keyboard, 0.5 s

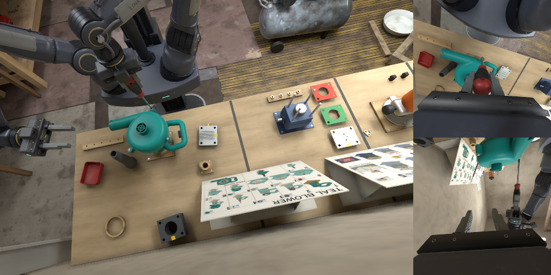R -488 553 222, 100 7 0, -1 1 100, 45. L -294 546 389, 0 100 0, 92 0 39, 32. Base. Camera 888, -10 93 34, 99 10 0

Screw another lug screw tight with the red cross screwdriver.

L> d2 w1 e60 x10
